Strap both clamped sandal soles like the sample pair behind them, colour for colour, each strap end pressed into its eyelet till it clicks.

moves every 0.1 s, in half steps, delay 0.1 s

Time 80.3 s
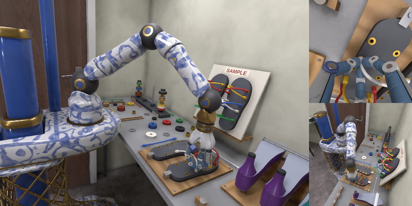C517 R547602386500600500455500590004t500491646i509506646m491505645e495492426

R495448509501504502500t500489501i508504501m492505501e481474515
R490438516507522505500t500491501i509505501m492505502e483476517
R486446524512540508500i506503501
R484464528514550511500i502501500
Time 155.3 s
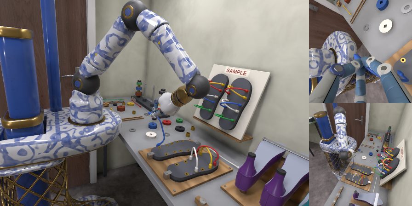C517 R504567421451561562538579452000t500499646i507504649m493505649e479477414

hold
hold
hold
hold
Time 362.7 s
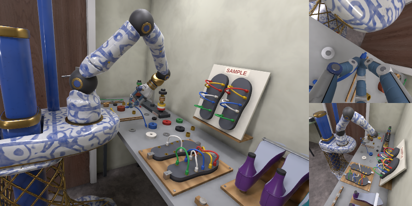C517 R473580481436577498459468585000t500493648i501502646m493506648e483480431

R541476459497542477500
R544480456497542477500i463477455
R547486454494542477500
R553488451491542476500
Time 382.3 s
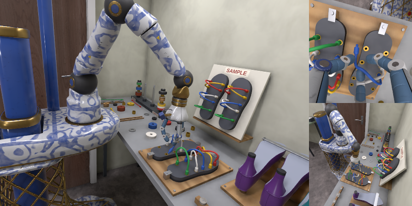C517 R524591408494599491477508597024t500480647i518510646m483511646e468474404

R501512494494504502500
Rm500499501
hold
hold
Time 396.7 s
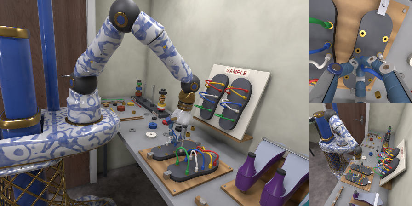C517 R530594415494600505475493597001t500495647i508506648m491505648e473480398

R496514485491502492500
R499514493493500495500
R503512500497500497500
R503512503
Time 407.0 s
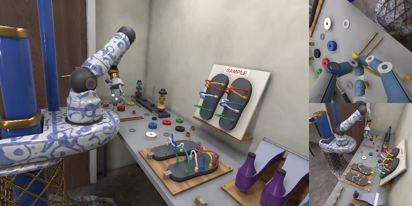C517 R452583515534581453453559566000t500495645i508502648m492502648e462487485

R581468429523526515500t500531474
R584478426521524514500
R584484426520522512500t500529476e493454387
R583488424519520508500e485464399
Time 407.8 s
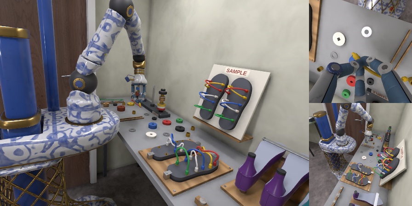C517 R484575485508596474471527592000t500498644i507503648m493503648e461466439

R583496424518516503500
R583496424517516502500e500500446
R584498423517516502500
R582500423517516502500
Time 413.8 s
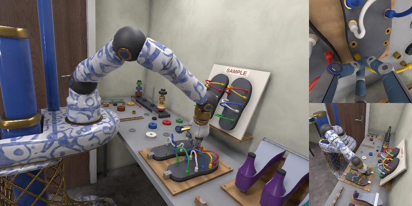C517 R552600423506592538522461590000t500500643i507504648m493504648e481500382

R500504497484500503500
hold
R499506498
hold
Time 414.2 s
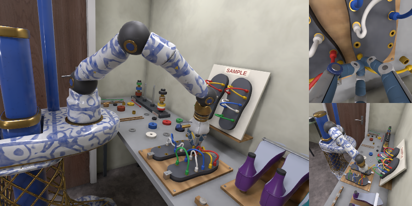C517 R552600422504596528523472593000t500500643i507504648m493504648e483497388

hold
hold
hold
hold
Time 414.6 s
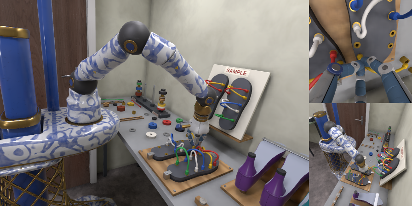C517 R552600422504596528523472593000t500500643i507504648m493504648e483497388

hold
hold
hold
hold
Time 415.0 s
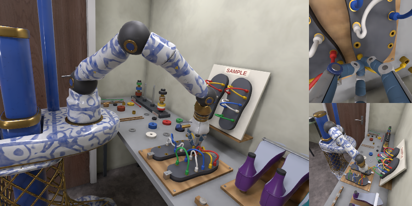C517 R552600422504596528523472593000t500500643i507504648m493504648e483497388

hold
hold
hold
hold
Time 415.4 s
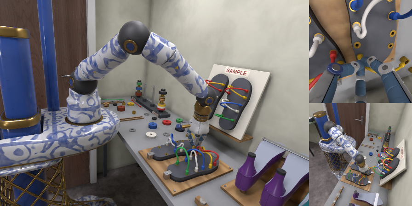C517 R552600422504596528523472593000t500500643i507504648m493504648e483497388

hold
R500504503488500502500
R501504504477500503500t500522483i462478461m538478461
R501502507473500504500t500505495i480488483m520488483
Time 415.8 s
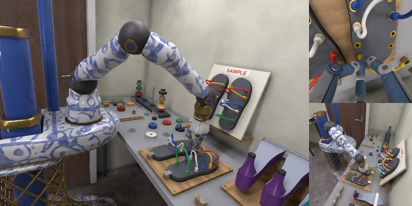C517 R552600422504597525523474594000t500500643i507504648m493504648e483496390

R501502507473500504500t500489502i501500496m499501496
R502502509474500503500t500485504i507504499m493504499
R503498510475500505500t500484505i508505500m492505500
R502498509484500503500t500491502i506506500m493505501
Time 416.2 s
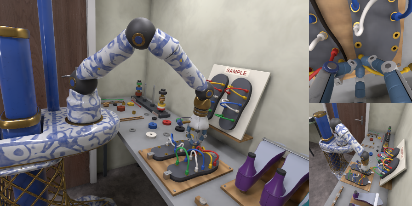C517 R552600423501600507523492597004t500492644i510504646m491504645e487492401

R501498504493500501500t500498500i503503500m497502500
Ri500501500m500501500
Ri499499500m501500500
hold
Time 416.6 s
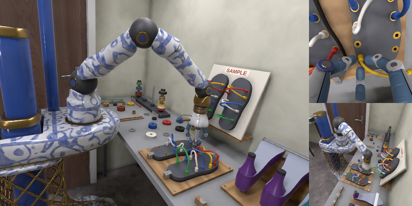C517 R552600424500600500523500597018t500483646i515509646m485509646e488491405

Ri499499500
hold
Rt500499500i501501500m499500500
R495490504503504500500t500496500i504502500m497501500
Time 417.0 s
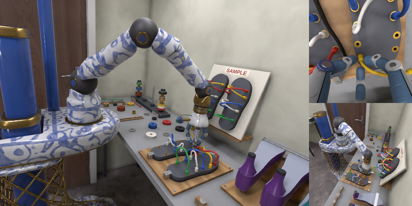C517 R552600424500600500523500597017t500484646i514508646m486509646e488491405

R485472510507510499500
R476462517516522500500t500498500e471476480
R471462524524532504500
R474466529531538506500
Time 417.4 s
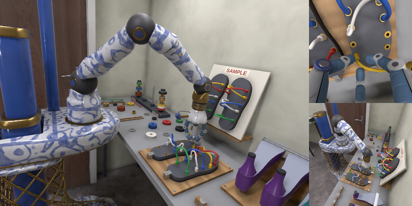C517 R550595426501600505531495595023t500480646i517510646m483509646e485488404

R479472535532540507500
R489482537533540509500
R499490537533540512500
R509498536533540515500
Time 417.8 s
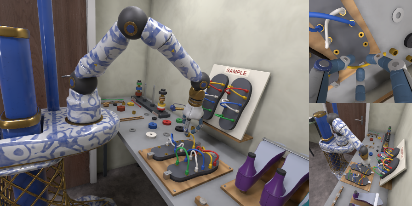C517 R545589434501597526556478580024t500480646i518510646m483510646e479485398

R520502538534540516500
R526510535531536516500
R526518528527530517500
R521524522523524515500
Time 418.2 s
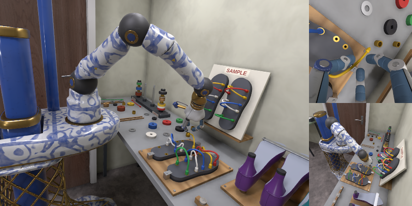C517 R549590442501588547578470555024t500480646i518510646m483510646e482492393

R517528515517518512500
R511522507509512505500
hold
R500502500502502499500
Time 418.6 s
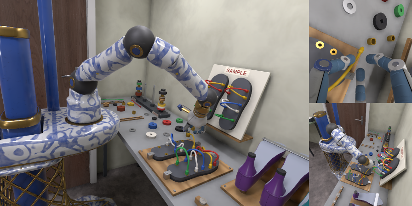C517 R553594446500582557587472540024t500480646i518510646m483510646e487499390

hold
hold
R499506506
R497516513
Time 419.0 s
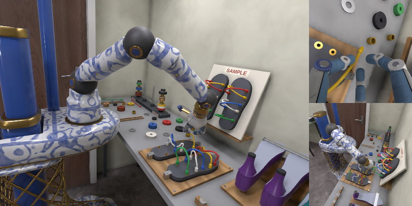C517 R553595446501581558587471539024t500480646i518510646m483510646e487500390

R497526518
R496528521
R498526520
R500524518
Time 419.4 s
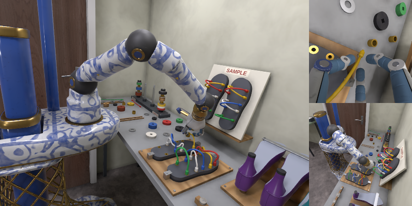C517 R552599449501581558587471539024t500480646i518510646m483510646e489502391

R499516511502498499500
hold
R500500500500500500500
hold
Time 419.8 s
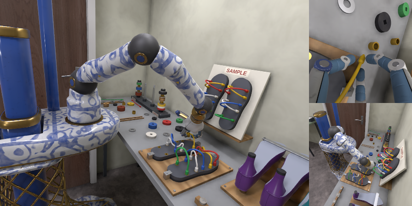C517 R552603451501581559587470540024t500480646i518510646m483510646e490504391

hold
R500500500t500505500i496498500m504498500
hold
hold
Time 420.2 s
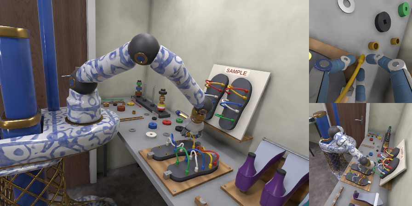C517 R552603451501581558587471539022t500481646i517510646m483509646e490504391

Rt500505500i496498500m504498500
Ri496498500m504498500
Rt500504500i496498500m504498500
Rt500505500i496498500m504498500
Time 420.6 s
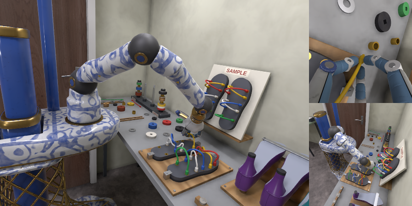C517 R552603451501581558587471539011t500488646i512507646m488507646e490504391

Ri496497500m504498500
Rt500501500i500499500m504498500
Rt500500499m505497499
Rt500500499i501500499m506496499
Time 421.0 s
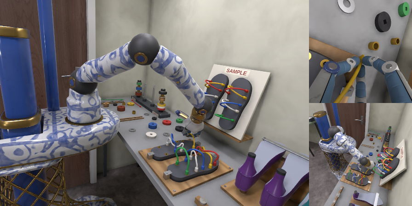C517 R552603451501581558587471539006t500490647i510506647m491506647e490504391

hold
Rm506497499
Rm506496499
Rt500509496i490495495m511493493
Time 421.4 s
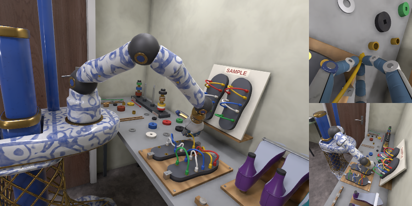C517 R552603451501581558587471539005t500488647i511506647m494504648e490504391

Rt500510495m511493492
Rt500509496m510494493
Rt500509496i492495496m511493493
Rt500510496i491494495m512492492
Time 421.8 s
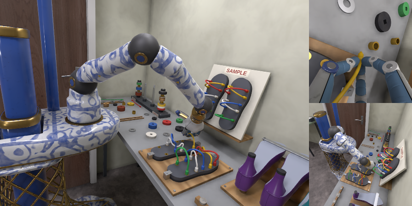C517 R552603451501581558587471539002t500490647i509506646m496503647e490504391

Rt500510495i490494494m513492491
Rt500511494i488493493m514491490
R500498500t500512494i487492492m515490489
R497482500499498498500t500513493m516490488
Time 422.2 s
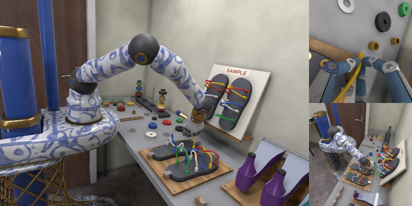C517 R552603451501581558587471539001t500490647i509506646m495504648e490504391

R493456495495496497500i486491491m517489487
R486446489485488491500t500514492i485490490m518488486
R477452485476478486500t500515492i484490489m519488485
R475468482468472483500t500516491i483489488m520487484
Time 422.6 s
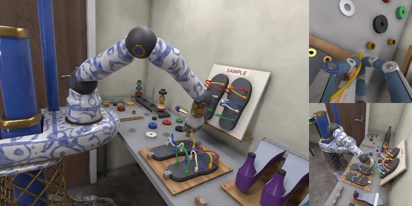C517 R551596450501584554585470544001t500491646i509506646m496503647e487497393

R472480479466470484500i482489488m521487484
R469486478465468485500t500513493i485491491m518489487
R469490478464468488500t500509495i490494494m513492491
R471494480463466489500t500505497i495496497m508495494
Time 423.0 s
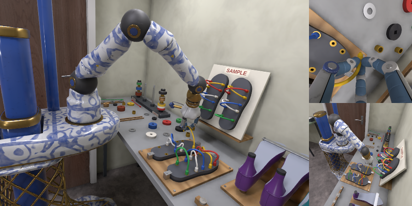C517 R545591445503594534569474567000t500491646i508505646m496503647e481485401

R474498480462466492500m508494495
R475502482465468495500e489478540
R476506483466470497500
R481510487473474499500
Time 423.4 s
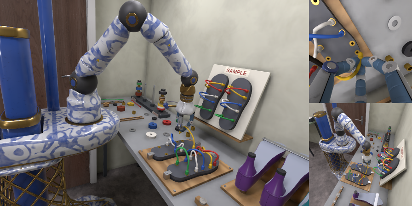C517 R539591440504599510549490586001t500490646i509505646m496503647e478478411

R488516492479480499500m508495495
R493516495487488500500
hold
hold
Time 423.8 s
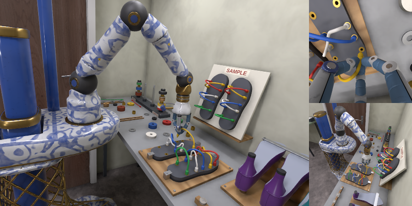C517 R536594438504600495536503593001t500490647i509505646m496503647e478477416

R500502500500500497500
R498512501503500487500
R495524504506500479500
R497522503507500484500
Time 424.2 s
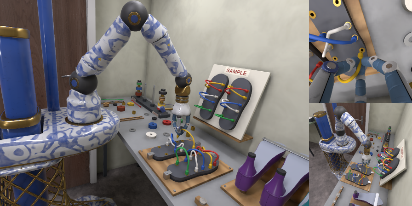C517 R536595438508600495535502594001t500490647i509505646m496503647e478477417

R501516502
R506512501
R506512501
R503510500
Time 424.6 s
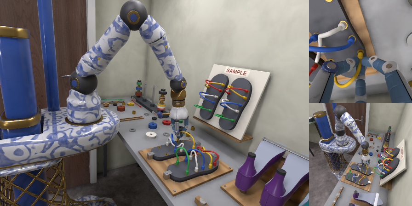C517 R537599438515599499535496594001t500490647i509505646m496503647e478477417

R500508500
R497508500501500507500
R499508498501500517500
R500508500502500522500
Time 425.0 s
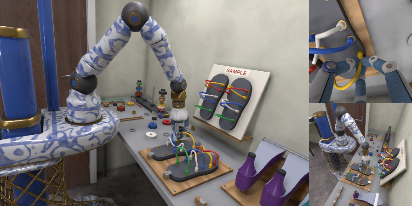C517 R537600438513599499535497594001t500490646i509506646m496503647e479478417

R500508500501500520500
R497506500500500513500
hold
hold
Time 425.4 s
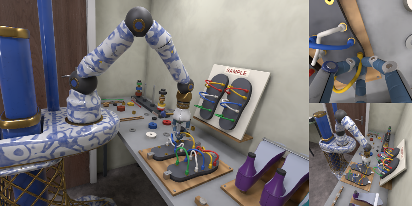C517 R537601438501600499535500594001t500490646i509505645m496503647e483482414

R494504499
R492504496t500505498i496497498m505496496
Rt500503499i498498500m500499498
R497506500t500501500i499499501m497501499
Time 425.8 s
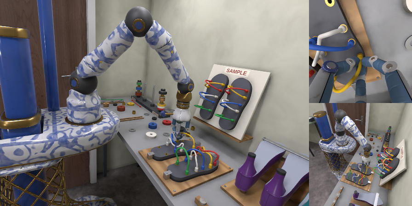C517 R536601438501600499535500594001t500490646i509506646m496503647e483482414

R498510501m496501500
R498514501t500501500
R500514500i499497500
R500514500
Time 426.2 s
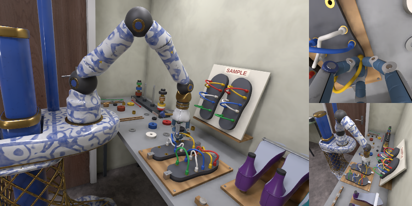C517 R536602438501600499535500594004t500490646i509507647m492505647e483482414

R498524501i499496500
R498538501t500501500
R497538500t500501501i499495500
Rt500502500i497495499m504498498
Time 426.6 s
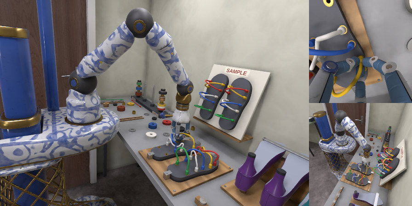C517 R536603438501600499535500594005t500490646i508508646m491505647e484483414

Rt500507497i491492494m510494495
Rt500507496i489492493m511494494
R500518503t500508496i489492493
R498508501t500504498i493494495m507496496
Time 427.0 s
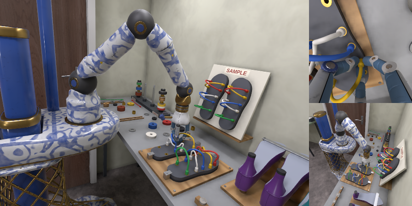C517 R536605438501600499536501593007t500489646i510507648m490505646e485484414

R500492500500500500500t500498500i500499498m499501499
R498464501t500493500i505502499m494504500
R497434503502502499500t500493500i506502499m494504500
R489410509507510499500m494503501
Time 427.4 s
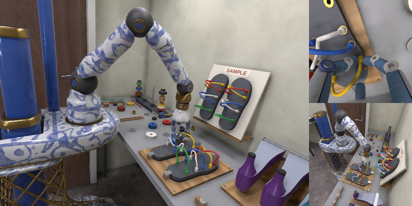C517 R536600438501600499536501593014t500484646i512508646m488507646e483482414

R481402518517518499500i503501500m497501500
R465406533528528500500m499500500
R451416548535536502500
R443432562538538505500e424462492
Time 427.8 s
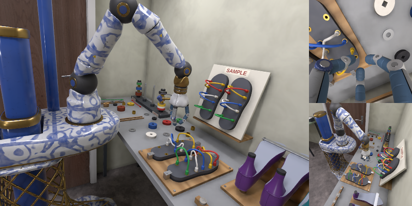C517 R530581443503599513550488586021t500481646i516509646m484509646e469472413

R437446572536538506500e430468500
R435458579535534508500
R435464584533530509500
R436472589530526512500
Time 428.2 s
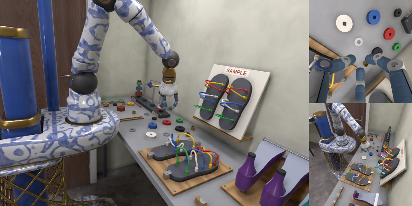C517 R518570459506594535570471565022t500481646i516509646m484509646e454464414

R435476592529524513500
R441480595527522511500
R442484596526520510500
R444488600523516509500e479492525
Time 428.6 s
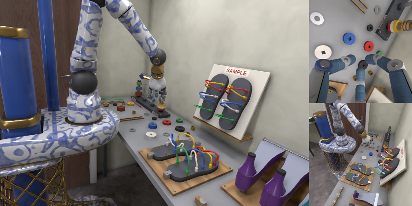C517 R505565479507586550582467546022t500481646i516509646m484509646e444460421

R447490600520514509500e491496515
R450492603518512509500e505500503
R450494603518512509500e519506495
R453496603515510509500e536508494
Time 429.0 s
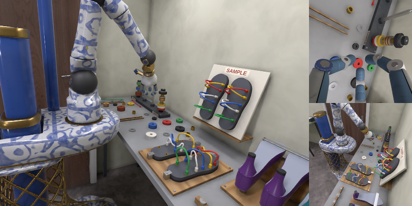C517 R495563500508580560588466533022t500481646i516509646m484509646e440459426

R454496605512508505500
R455496609
R458498609
R459500611
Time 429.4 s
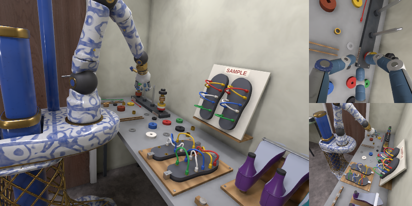C517 R485563521508576564591467527022t500481646i516509646m484509646e447461428

R459502611501500502500
R459502611
R460502613
R463502610
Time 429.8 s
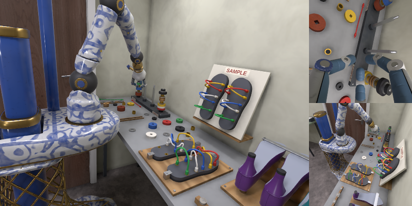C517 R478563544508576564591468527022t500481646i516509646m484509646e452463443

R465504612
R465506612
R466508613
R467510612502500499500
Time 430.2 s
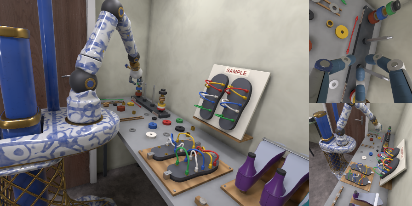C517 R471564566507576564591468527022t500481646i516509646m484509646e448467462

R467514612
R471520609
R471528609
R475542603
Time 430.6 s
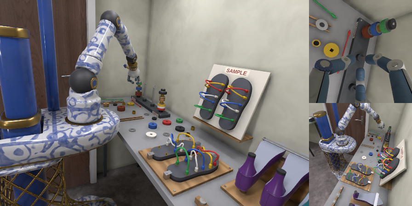C517 R465568589507576564591468527022t500481646i516509646m484509646e441475480

R476558594
R483580574
R486596550
R494602528
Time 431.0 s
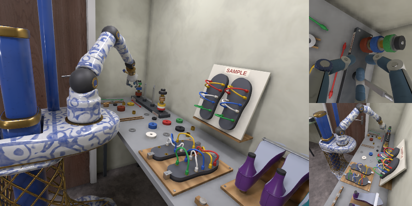C517 R461581606508576564591468527022t500481646i516509646m484509646e437490497

R497596513
R498584504
R498564501
R502538499
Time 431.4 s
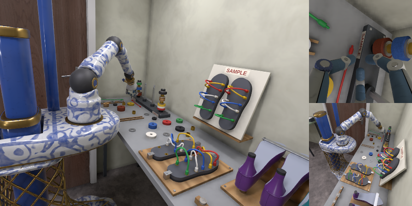C517 R460599609508576564591468527022t500481646i516509646m484509646e440502504

hold
hold
hold
R499512506
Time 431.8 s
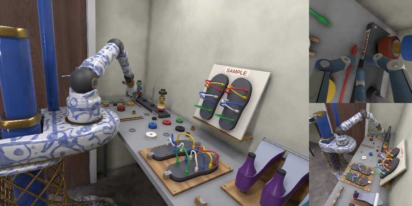C517 R460603609508576565591467527022t500481646i516509646m484509646e442505505

R500524510
R503534513
R503534513
R502532512503500500500
